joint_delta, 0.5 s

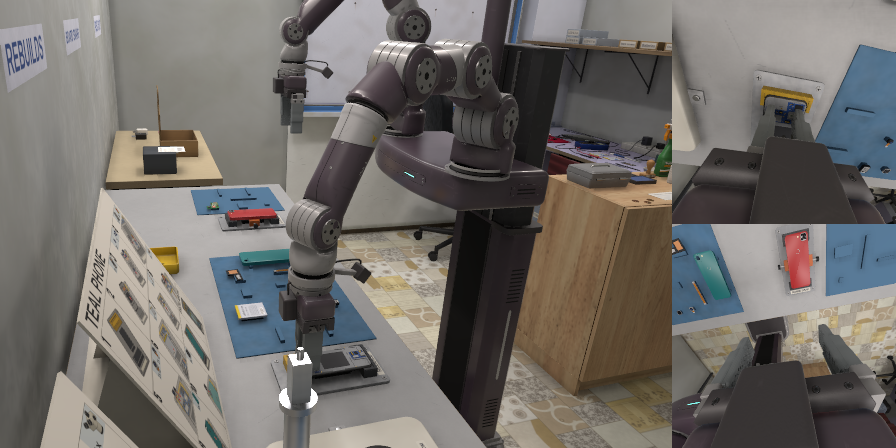R joints 8 1 13 122 0 44 -8, 345 -227 283, 0 0 -100, 0 -100 0, 94. L joints 28 52 26 68 0 33 -28, 472 407 35, 0 0 -100, 0 -100 0, 26. Torso joints 754. Base. Camera 690 1092 534, -32 -88 -35, -94 32 6

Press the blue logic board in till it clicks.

R501498500501500500499500 L494471509525500495506500 B500500500
